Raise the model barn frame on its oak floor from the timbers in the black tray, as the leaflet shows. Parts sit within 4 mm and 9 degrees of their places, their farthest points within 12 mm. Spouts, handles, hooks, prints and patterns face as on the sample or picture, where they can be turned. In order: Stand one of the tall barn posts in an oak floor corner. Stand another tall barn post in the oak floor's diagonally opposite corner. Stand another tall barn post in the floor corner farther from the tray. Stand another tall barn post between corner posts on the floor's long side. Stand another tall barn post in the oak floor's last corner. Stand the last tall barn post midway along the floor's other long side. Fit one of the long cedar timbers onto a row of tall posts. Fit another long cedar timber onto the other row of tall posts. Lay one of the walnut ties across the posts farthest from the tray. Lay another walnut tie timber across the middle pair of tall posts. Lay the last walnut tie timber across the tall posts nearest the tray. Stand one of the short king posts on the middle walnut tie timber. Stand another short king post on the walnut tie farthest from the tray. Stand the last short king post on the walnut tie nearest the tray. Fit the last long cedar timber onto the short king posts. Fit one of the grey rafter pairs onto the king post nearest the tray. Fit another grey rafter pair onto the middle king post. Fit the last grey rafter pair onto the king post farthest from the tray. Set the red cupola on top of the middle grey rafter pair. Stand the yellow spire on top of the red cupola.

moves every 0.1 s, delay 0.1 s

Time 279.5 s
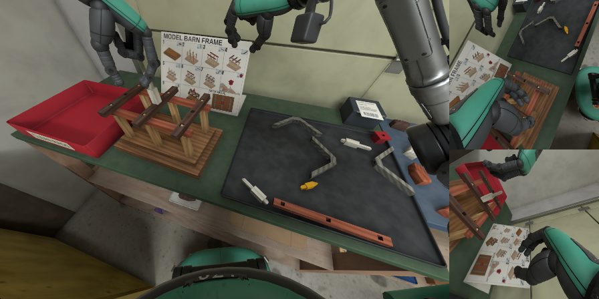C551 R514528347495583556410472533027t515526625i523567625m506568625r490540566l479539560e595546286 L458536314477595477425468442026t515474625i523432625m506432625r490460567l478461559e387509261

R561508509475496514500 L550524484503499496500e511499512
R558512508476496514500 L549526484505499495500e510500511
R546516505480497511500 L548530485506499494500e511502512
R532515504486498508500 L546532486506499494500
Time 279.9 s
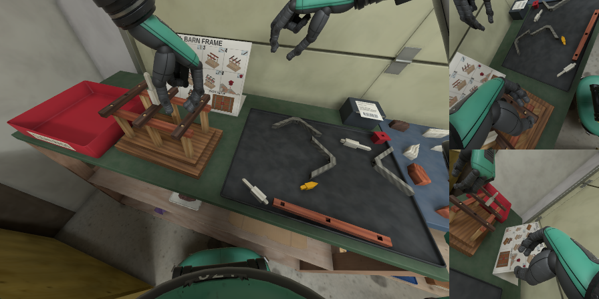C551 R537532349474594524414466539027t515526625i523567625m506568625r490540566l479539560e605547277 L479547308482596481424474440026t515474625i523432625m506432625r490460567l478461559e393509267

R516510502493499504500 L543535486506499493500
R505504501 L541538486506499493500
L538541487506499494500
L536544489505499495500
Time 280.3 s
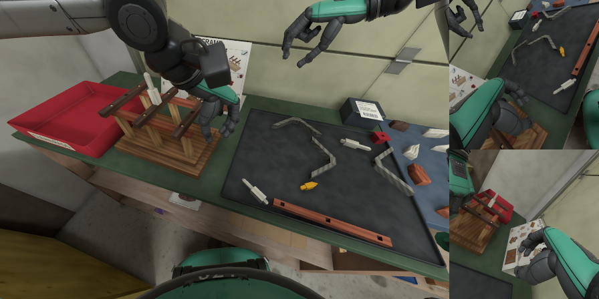C551 R543536350469594516415465540027t515526625i523567625m506568625r490540566l479539560e607549274 L497562302490599489423485438026t515474625i523432625m506432625r490460567l478461559e398511273

L533547490505499495500e522512518
L531549491505499495500
L528551491505499496500
L525550492504499496500
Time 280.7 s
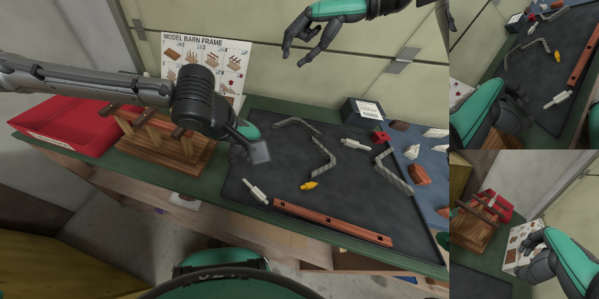C551 R543536350469594516415466541027t515526625i523567625m506568625r490540566l479539560e607549275 L510580298496600495423494436026t515474625i523432625m506432625r490460567l478461559e407516281

L519542494503499497500
L513532497503499498500e514519508
L506518499502500499500
L502506500
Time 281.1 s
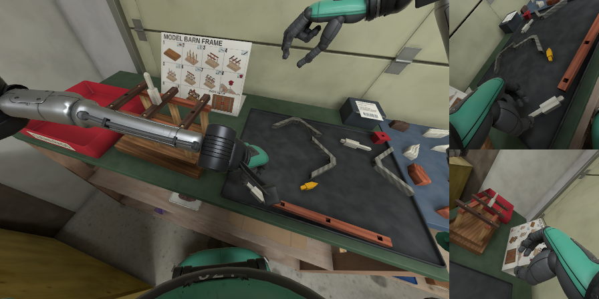C551 R543536350469594516415466541027t515526625i523567625m506568625r490540566l479539560e607549275 L518597295500600498424499435026t515474625i523432625m506432625r490460567l478461559e416526286

hold
hold
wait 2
L500505500
L500511500
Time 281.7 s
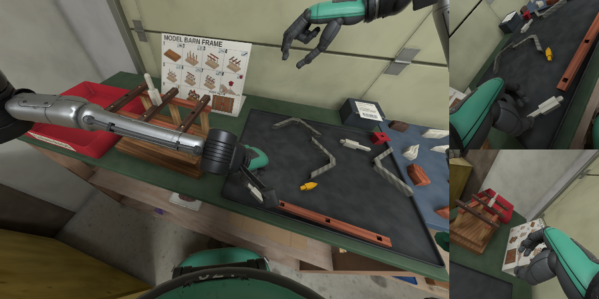C551 R543536350469594516415466541027t515526625i523567625m506568625r490540566l479539560e607549274 L518597296500600499424499435026t515474625i523432625m506432625r490460567l478461559e416527287

L500515500
L500516500
L500515500
L500513499
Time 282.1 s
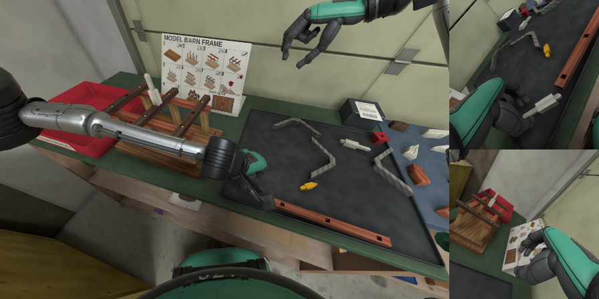C551 R543536350469594516415466541027t515526625i523567625m506568625r490540566l479539560e607549274 L518603296500600499424499435026t515474625i523432625m506432625r490460567l478461559e417531287

L500510500
L500507500
L500504500
hold
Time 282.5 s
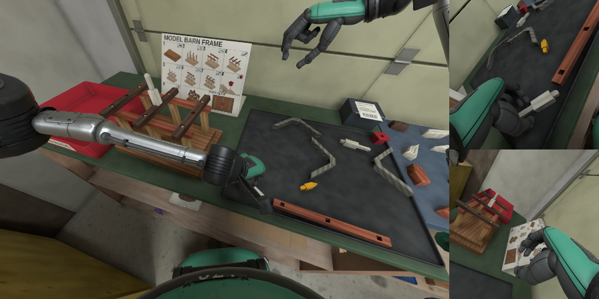C551 R543536350469594516415466541027t515526625i523567625m506568625r490540566l479539560e607549275 L518607296500600499424499435026t515474625i523432625m506432625r490460567l478461559e417534287

hold
hold
Lt501488500i498505500m498506501
hold
Li499506500m498507500
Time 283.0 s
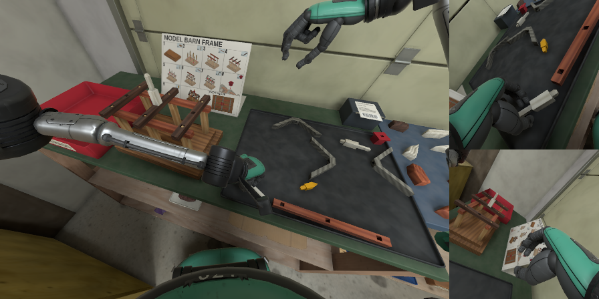C551 R543536350469594516415466541027t515526625i523567625m506568625r490540566l479539560e607549275 L518608296500600499424499435019t516469625i522434625m505435626r490460567l478461559e417534287

Lt500495500i500506500m500507499
Lt500498500i500506500m500505499
Lt500498499i499506499m500504499
Lt499496499i499506500m500505499
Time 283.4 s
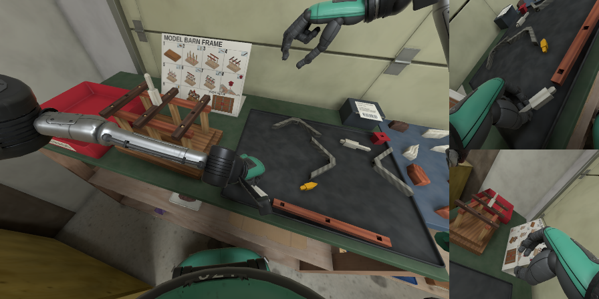C551 R543536350469594516415466541027t515526625i523567625m506568625r490540566l479539560e607549275 L518608296500600499424499435007t516463625i522440626m504441626r490460567l478461559e417534287

Lt499493497m500506498
Lt499489496i499506499
Lt499487496i500507499m500505497
Lt499484495i500508498
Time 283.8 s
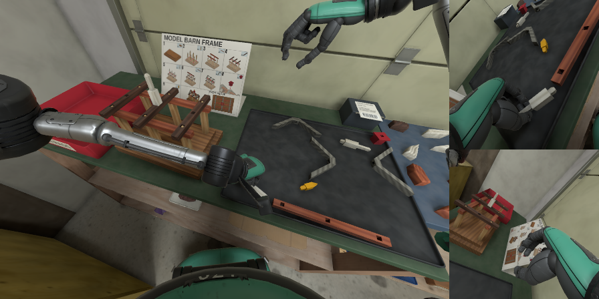C551 R543536350469594516415466541027t515526625i523567625m506568625r490540566l479539560e607549275 L518608296500600499424499435005t515463625i521442627m504443626r490460567l478461559e417534287

hold
L500499500
L500493500e500493501
L500486500e499490500
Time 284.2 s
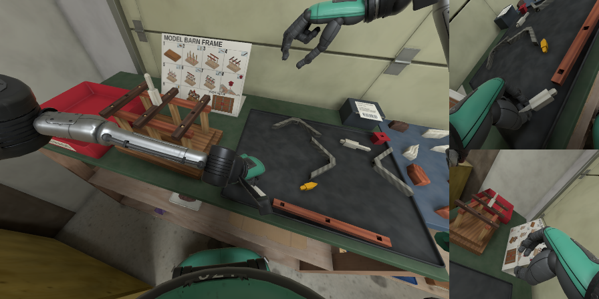C551 R543536350469594516415466541027t515526625i523567625m506568625r490540566l479539560e607549275 L518607296500600499424499435005t515462625i522442627m503442626r490460567l478461559e417534287

L500478499e497486499
L500470500e496481498
L500463499e496477497
L500456499e495475496
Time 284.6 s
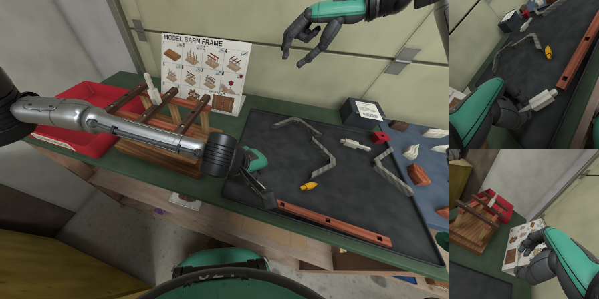C551 R543536350469594516415466541027t515526625i523567625m506568625r490540566l479539560e607549275 L518597296500600499424499435005t514462625i522442627m503442626r490460567l478461559e416528287

L500449500e494471494
L499445500500500500500e493470492
L499440501501501499500e493470490
R500500499 L498441501501501499500e493474489
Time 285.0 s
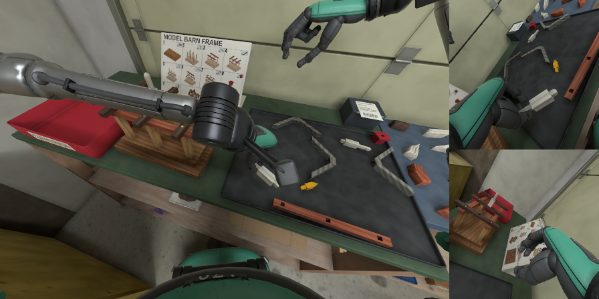C551 R543536350469594516415465541027t515526625i523567625m506568625r490540566l479539560e607549274 L518576296500600499424500435005t514462625i522442627m503442626r490460567l478461559e414517284

L497441503502501499500e493477489
L495441504503502498500e492480488
L493444506504502497500e489486488
L491441509505503497500e487486487
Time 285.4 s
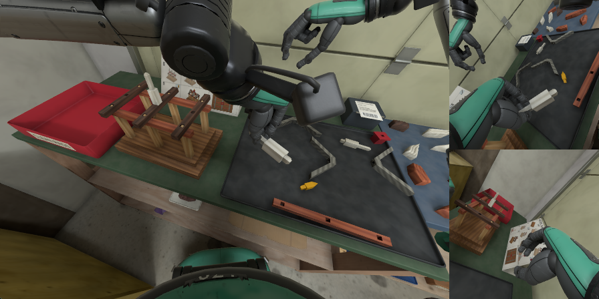C551 R543536350469594516415466541027t515526625i523567625m506568625r490540566l479539560e607549275 L516552297503600503422504437005t514462625i522442627m503442626r490460567l478461559e411507280

L488443511507504496500e485489486
L485445512509505495500e483494486
L482448516511506493500e479501486
L478452521513508492500e476506485
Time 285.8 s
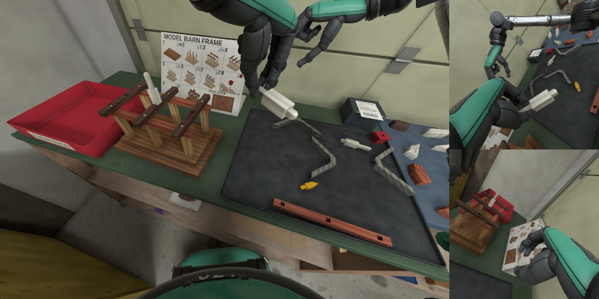C551 R543536350469594516415465540027t515526625i523567625m506568625r490540566l479539560e607549275 L512529303510599514419516443005t514462625i522442627m503442626r490460567l478461559e405502274

L472458527516510490500
L467464530519511489500
L463472533521511489500
L461478533522512490500
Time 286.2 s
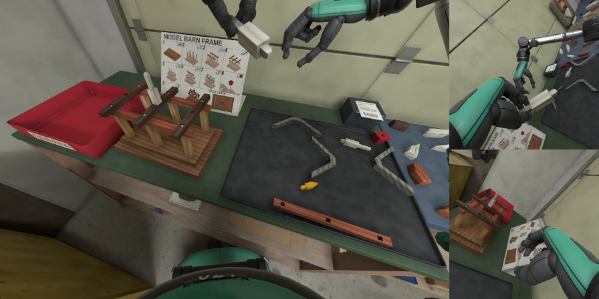C551 R543536350469594516415465541027t515526625i523567625m506568625r490540566l479539560e607549274 L501512315527590534417539461005t514462625i522442627m503442626r490460567l478461559e394508268

L462484530522511492500
L464487526521509495500
L465491522519508498500
L465492520519507500500
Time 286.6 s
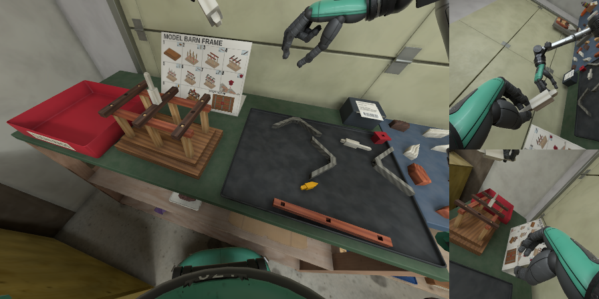C551 R543536350469594516415466541027t515526625i523567625m506568625r490540566l479539560e607549274 L486505327542574553418556488005t514462625i522442627m503442626r490460567l478461559e384521261

L463494519519506502500e490518488
L462494518520505503500e492516489
L460496517521505505500e493515489
L458497517522504507500
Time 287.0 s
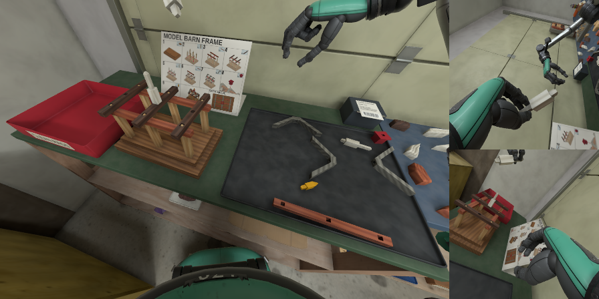C551 R543536350469594516415466541027t515526625i523567625m506568625r490540566l479539560e607549274 L471501335546558568417554510005t514462625i522442627m503442626r490460567l478461559e380528256

L455499516523503509500
L452501515524502510500
L450504515524501512500
L450508514524500513500e494510486
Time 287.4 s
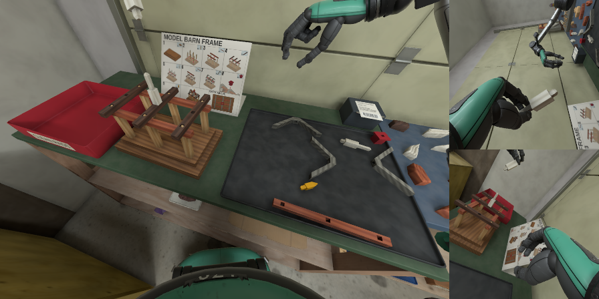C551 R543536350469594516415466541027t515526625i523567625m506568625r490540566l479539560e607549274 L452501343543539582412538528005t514462625i522442627m503442626r490460567l478461559e378535252

L452515513524500513500e493509483
L455523512523500512500
L459534512520500510500
L464543511518500509500
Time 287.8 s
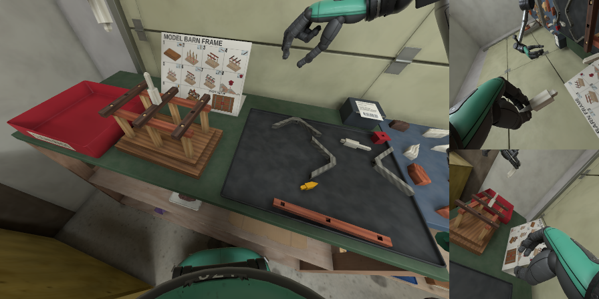C551 R543536350469594516415465541027t515526625i523567625m506568625r490540566l479539560e607549275 L433507348538517591408512537005t514462625i522442627m503442626r490460567l478461559e375539246

L472551509514500508500e500524486
L479554507511500506500e504532490
L486557504507500504500e509540494
L491557503504500503500e513543495
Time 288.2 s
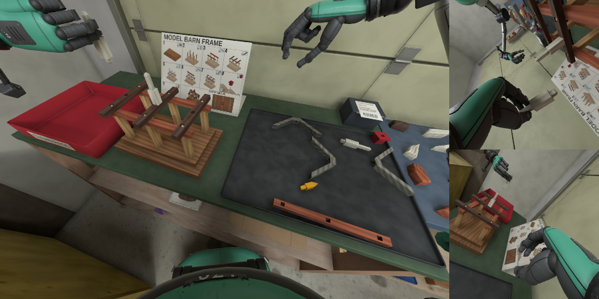C551 R543536350469594516415466541027t515526625i523567625m506568625r490540566l479539560e607549275 L422528352538502593407496538005t514462625i522442627m503442626r490460567l478461559e375549240

L495547502e514536497
L498535501e513527499
L500519500
hold
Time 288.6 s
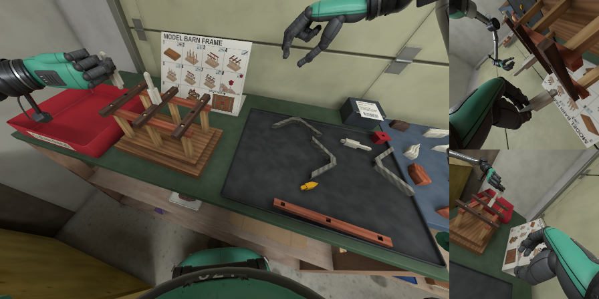C551 R543536350469594516415466541027t515526625i523567625m506568625r490540566l479539560e607549274 L420545352538501593408494537005t514462625i522442627m503442626r490460567l478461559e380564239

hold
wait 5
L500499500501500500500
hold
hold
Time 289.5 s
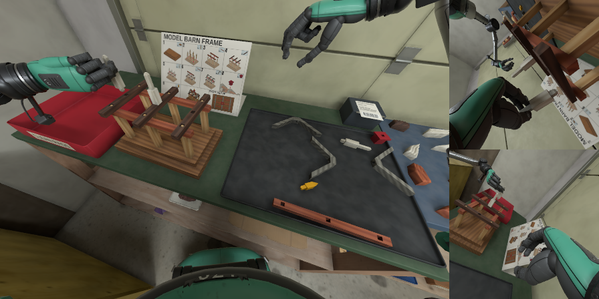C551 R543536350469594516415466541027t515526625i523567625m506568625r490540566l479539560e607549274 L420546352537501593407493537005t514462625i522442627m503442626r490460567l478461559e381565239

hold
L501501500499501499500
L501502500498502498500
L500503501497503497500
L500504501497503497500e505505507
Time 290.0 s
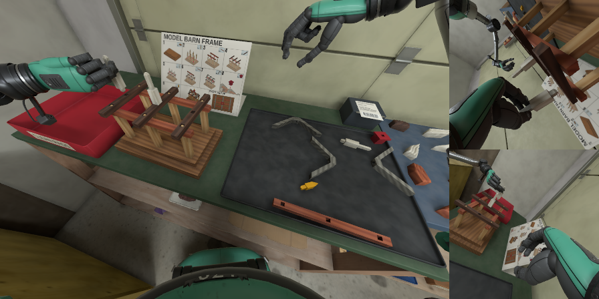C551 R543536350469594516415466541027t515526625i523567625m506568625r490540566l479539560e607549275 L420546352539501592408495539005t514462625i522442627m503442626r490460567l478461559e381566239

L500505501498502497500e507508506
L500505500499501498500e507508504
L500505500e504505502
L501505499
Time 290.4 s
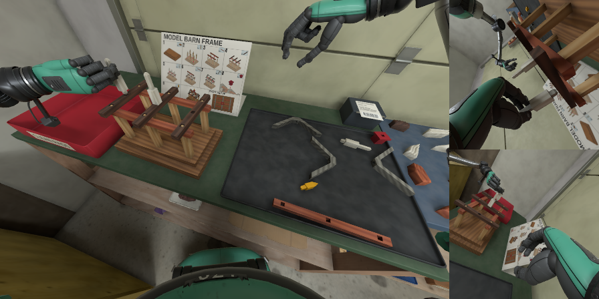C551 R543536350469594516415466541027t515526625i523567625m506568625r490540566l479539560e607549274 L420548353542502591409500542005t514462625i522442627m503442626r490460567l478461559e384568241

L500504500
L500502500
L500502500
hold
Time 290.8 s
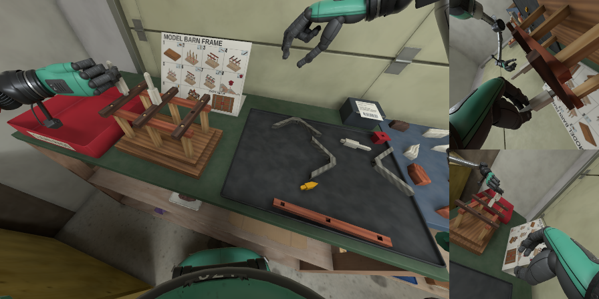C551 R543536350469594516415466541027t515526625i523567625m506568625r490540566l479539560e607549275 L420550353542502591409500542005t514462625i522442627m503442626r490460567l478461559e384569242

hold
L500502500499501500500
L499503500499502500500
L499505501
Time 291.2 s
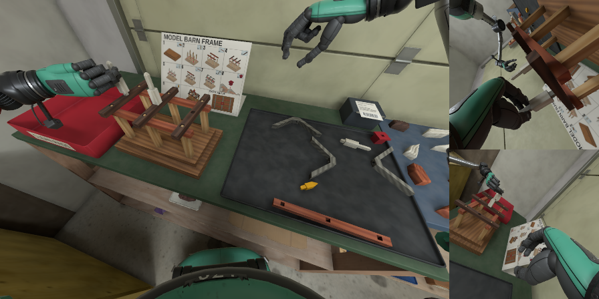C551 R543536350469594516415466541027t515526625i523567625m506568625r490540566l479539560e607549275 L420550353542503591409500542005t513462625i522442627m503442626r490460567l478461559e384569242

L499506501
L500508500t500498499m501502499
L500509500t501496499m502503499
L500509501t503494499m502504499
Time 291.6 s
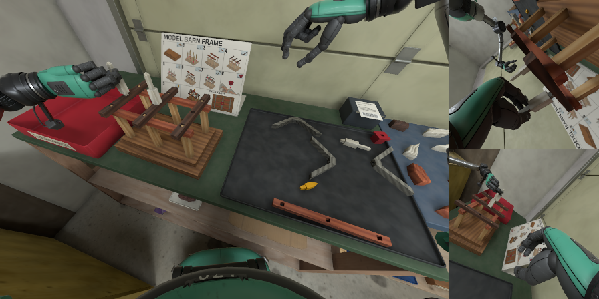C551 R543536350469594516415465540027t515526625i523567625m506568625r490540566l479539560e607549275 L420551353543502590410500543006t511463625i521443627m504442626r490460567l478461559e385570242

L499510501t505490498m501505498
L499511501t506487497
L499512501t507484495m499505498
L499511502
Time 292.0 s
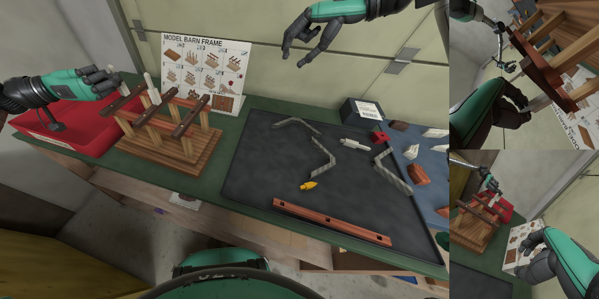C551 R543536350469594516415465540027t515526625i523567625m506568625r490540566l479539560e606549275 L420553353543502590410500543005t513463625i521443627m505443626r490460567l478461559e385571242

L499512501
L500513501
L500514501t502497499m500501499
L499514501t503495499
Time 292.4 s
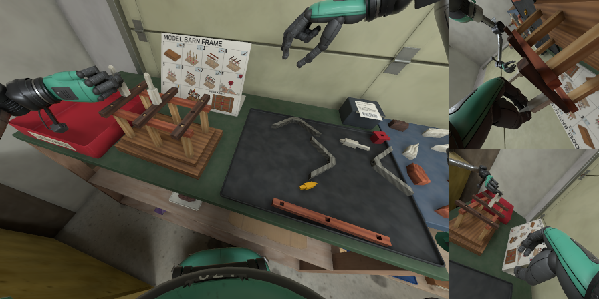C551 R543536350469594516415465540027t515526625i523567625m506568625r490540566l479539560e606549275 L420554353543501590410500543005t514463625i520443627m504442626r490460567l478461559e385571242

Lt503493498m500502498
L499514502t504489496m500503498
Lt504486495m501504498
Lt505484494
L499510501t502492498i501503499m500502499
L500505500499501501500t500501500i500501500m499500500
L500502500t499502500i500499500m499499500
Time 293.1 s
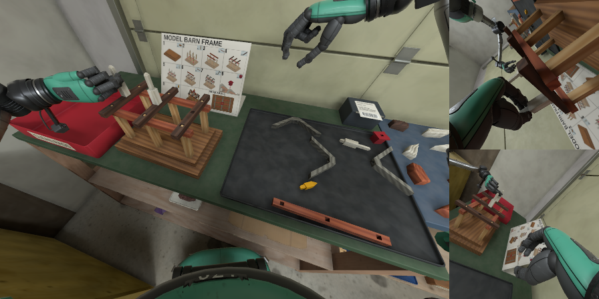C551 R543536350469594516415465540027t515526625i523567625m506568625r490540566l479539560e606549275 L420554353543501590410500543005t515463625i520443627m504442625r490460567l478461559e385572242

Lt500502500i500498500m500498500
Lt500502500i500497500m500497500
Lt500503500i499497500m500497500
Lt500508500i500486500m500492500
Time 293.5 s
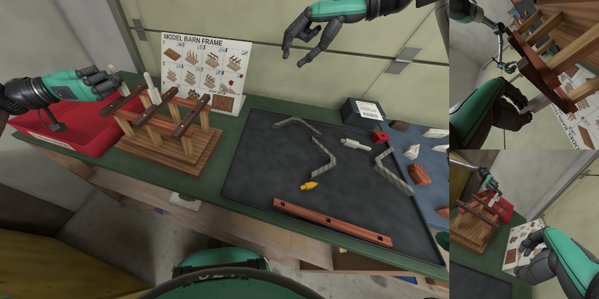C551 R543536350469594516415466541027t515526625i523567625m506568625r490540566l479539560e607549275 L420553352544501590410500544010t514466625i520442627m504440625r490460567l478461559e386571242

Lt500508500i503487499m501491500
R505499500498503500500 L498499497i504491498m502494500
R514498498496509499500 L496495492t501502500i503500499m502499500
R526498496494516498500 L495488486i502503500e498502491
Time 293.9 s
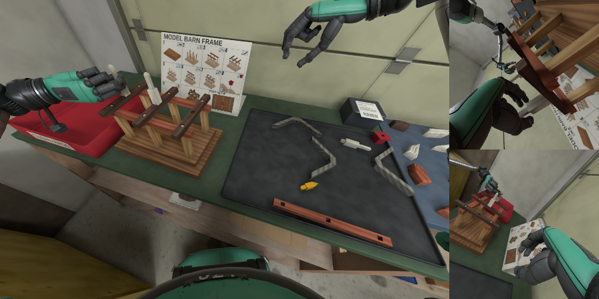C551 R544536350470594515416466542027t515526625i523567625m506568625r490540566l479539560e607549274 L420554352544502590410500544028t514474625i522429626m505431625r490460567l478461559e386571241

R535501494491521498500 L493478483m501501500e497500490
R542506494490525497500 L493467484e493493494
R543512494489526497500 L493453490e490484501
R543517495489527497500 L489455488e489483500
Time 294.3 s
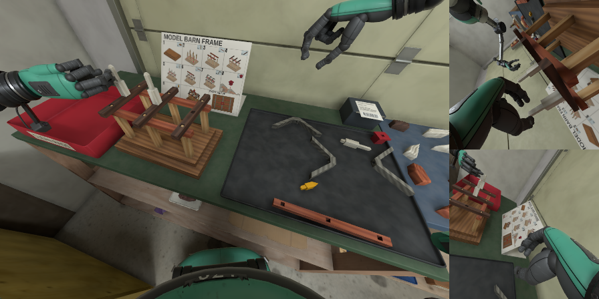C551 R557536348476596512430474567027t515526625i523567625m506568625r490540566l479539560e614545266 L418546346544502590410500544027t515474625i524432626m506432625r490460567l478461559e384570238

R543520495489527497500 L480469480e490487489
R544524494490526497500 L478493478e494497482
R545527493491526496500 L484512485e499505484
R546531493492525496500 L492519493
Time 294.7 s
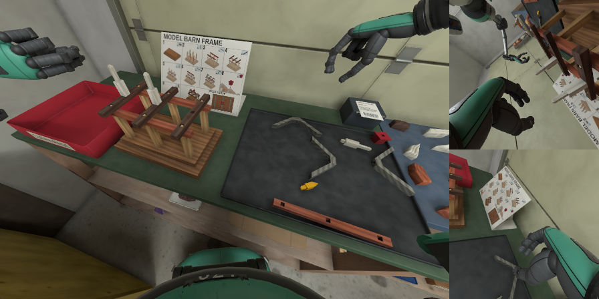C551 R575544345483598505460488591027t515526625i523567625m506568625r490540566l479539560e622539252 L411533339544502590410500544026t515474625i524432626m506432625r490460567l478461559e380565235

R546534495493524496500 L498512499
R545536495495523496500
R544537494496521496500 L501501501500499500500
R543537493498519496500
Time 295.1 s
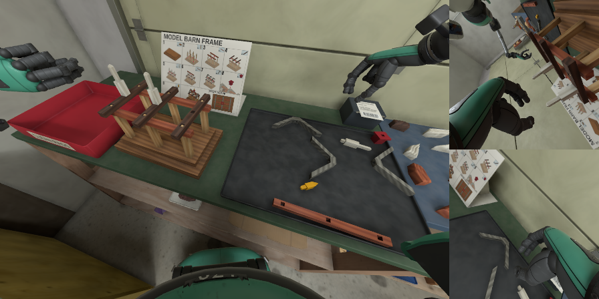C551 R594558343489599500493499600027t515526625i523568625m506568625r490540566l479539560e625528239 L409538338544502590410500544026t515474625i524432626m506432625r490460567l478461559e380567232

R541538493499518496500 L500500499
R540540493499517495500
R540541494499517495500 L500500500
R539542495499517495500
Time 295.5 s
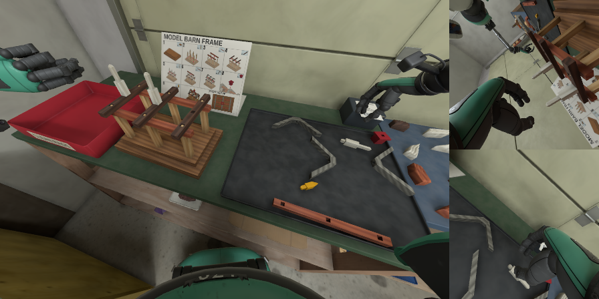C551 R611574340494600500519501598027t515526625i523568625m506568625r490540566l479539560e625519233 L409538338543502590410500543026t515474625i524432626m506432625r490460567l478461559e380567232

R538542495500516496500
R532539495500514496500
R525531496500511497500
R515520497500507498500
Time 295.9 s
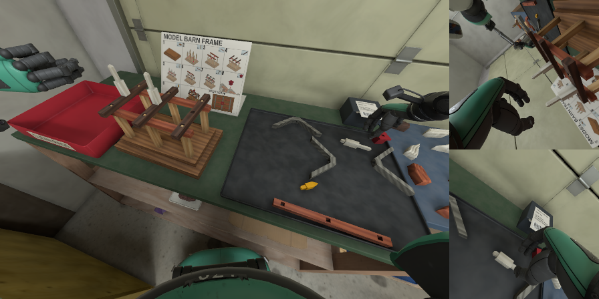C551 R627590338499600500540500592027t515526625i523568625m506568625r490540566l479539560e625519233 L409538338543502590410500543026t515474625i524432626m506432625r490460567l478461559e380567232

hold
R501501500
hold
hold
